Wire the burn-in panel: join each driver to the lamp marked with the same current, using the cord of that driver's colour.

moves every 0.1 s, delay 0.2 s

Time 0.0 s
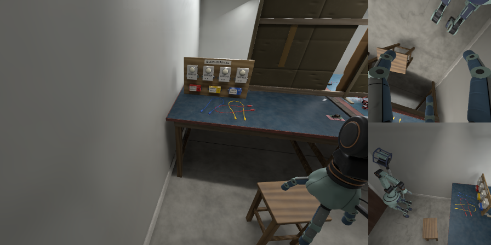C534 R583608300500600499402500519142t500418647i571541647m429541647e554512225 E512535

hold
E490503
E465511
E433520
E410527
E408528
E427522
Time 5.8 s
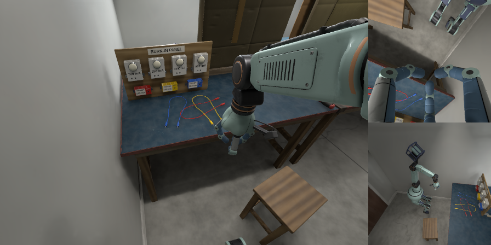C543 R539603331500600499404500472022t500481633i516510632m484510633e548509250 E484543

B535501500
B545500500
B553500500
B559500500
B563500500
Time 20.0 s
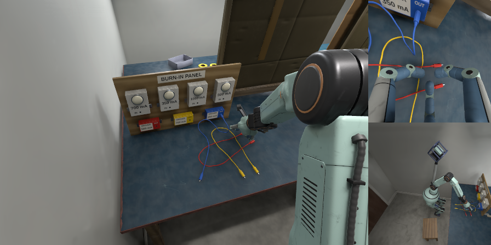C542 R573643389510581558599495489022t500481633i516510633m483510632e555528295 E484543

R504504493496507496500
R504503495496507496500
R504503495497506496500
R504503495498506496500
R505503495498506496500
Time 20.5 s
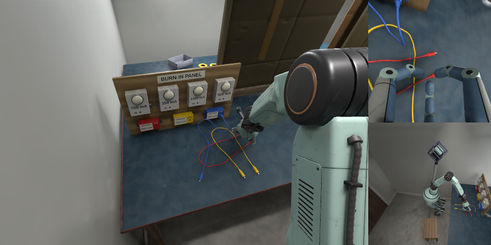C542 R576645385523582552597487477022t500481633i516510633m483510632e553528295 E484543

R506506493497508494500
R509512490495512492500
R509513491494512493500
R505512495
R502508498498502499500
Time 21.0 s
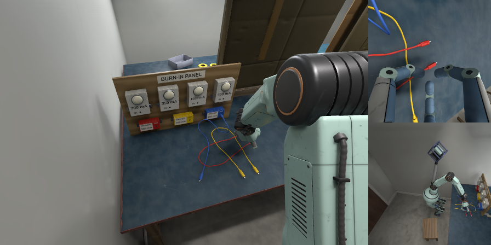C542 R581649381540582541589474463022t500481633i516510633m483510632e550531298 E484543

R500505500
R500503500
hold
R500500500
hold
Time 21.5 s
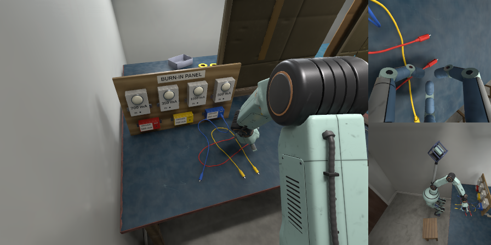C542 R582652379543582537587472461022t500481633i516510633m483510632e550534301 E484543

hold
R505506506
R510513511501499499500
R510517511
R507517508
R504515504
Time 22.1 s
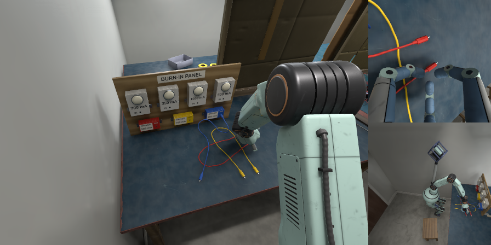C542 R584656382544582538588471461022t500481633i516510633m483510632e551536304 E484543

R501511502
R500505501
hold
hold
R500501500499500500500t500505500i496497500m504498500
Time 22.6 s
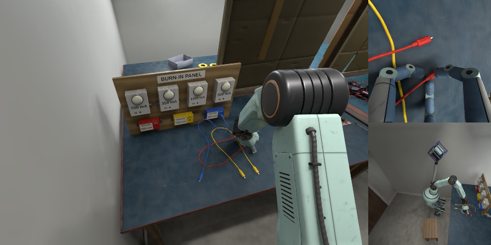C542 R586662384544582538588471461022t500481633i516510633m483510632e552541309 E484543

R500502500
R500503500t500505500i496497500m504498500
R501503500t500504500i495497500m504497500
R501504499t500504500i495498500m504497500
Rt500504500i499500500m500499500
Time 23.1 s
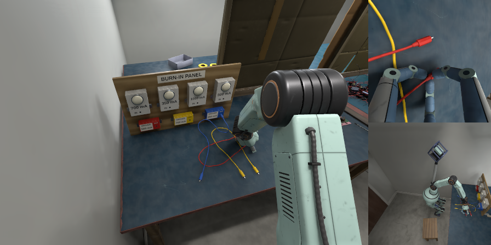C542 R585662385543582538588471461013t500486632i512507633m487508633e552542309 E484543

R500504500t500504500m499500499
Rt500504500
Rt500504500i499501500
Rt500501500
Rt500502497i494498497m504497497
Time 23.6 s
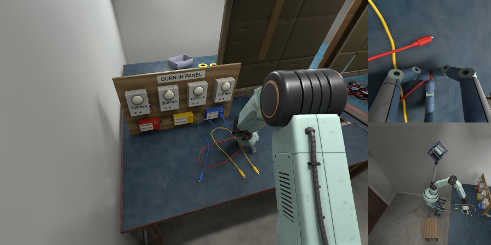C542 R585662384544582537588471462009t500492633i513506632m488508632e552542309 E484543

hold
Rt500502498
Ri496499498m503497498
R500501500i496499499
R499488500502500500500
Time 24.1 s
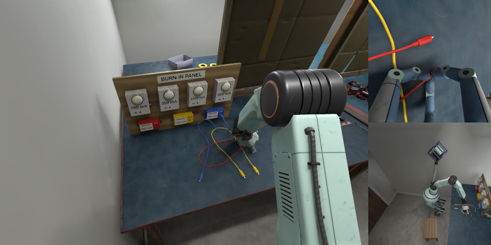C542 R585662384544582537588471462008t500492632i512506631m488508631e552542309 E484543

R495473499504498500500
R478466497503494500500t500503498i497498499m504497498
R459469495501490499500t500504497i497498498m505496497
R445480495499486498500t500505497i497498498m506496497
R438491494497483498500i497498498m506495496
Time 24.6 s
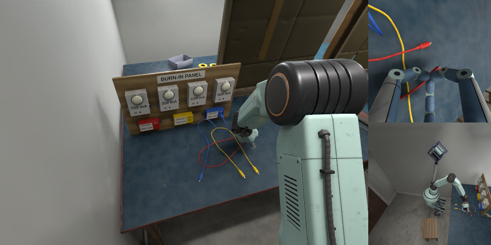C542 R579651384541580543590472466004t500492632i508505630m489507631e550535303 E484543

R437497494496482498500t500506497i496498498m507495496
R437499494496482498500t500507496i495497497m507494495
R436499494496481497500t500507495m508494494
R435499494497481497500t500508495i494496496m509493493
R435500494498481497500t500509494i493495495m510492492
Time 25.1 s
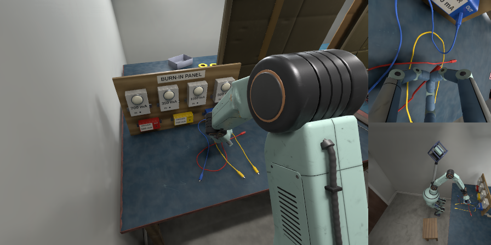C542 R544647380530581550594466498002t500493632i507505630m490508632e539529295 E484543

R436500493498481497500m511492492
R437500493498481497500t500508494i494496495m509493493
R436499494499482497500t500509493i492495494m511492491
R436499494500483498500t500508494i494495495m509492492
R437500495501483499500t500509494i493495495m510492492
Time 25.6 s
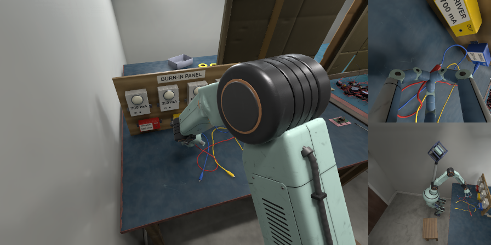C542 R509647377517581556586460532002t500493633i506505630m491508632e528530292 E484543

R441500499502485500500t500510493i492494494m511491491
R446499503502489500500t500511492i490494492m512490489
R456499510503493501500t500512491i489493491m513490488
R468500516503496502500t500509494i493495495m509492492
R482500517503498502500t500510493i492494494m511491491
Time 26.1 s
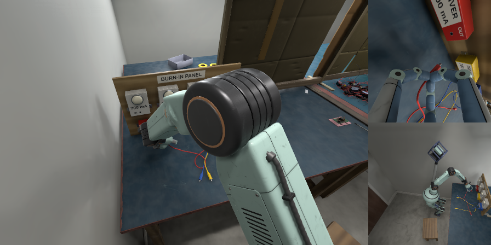C542 R474646377503579561574457552001t500493633i506505630m491508633e515537293 E484543

R492499514502500502500t500509494i494495495m509492492
R498499509
R499500505501500501500i493495495m510492492
R499500503
hold
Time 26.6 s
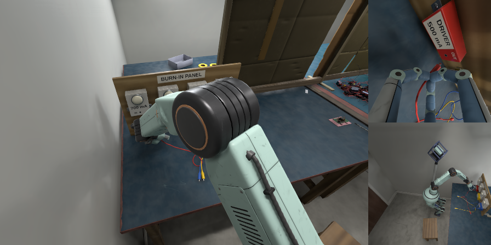C542 R469646383501577563574457552001t500493633i506505630m491508633e512540295 E484543

hold
hold
hold
R499500503503497501500
R498500506505494502500
R497501507505494501500
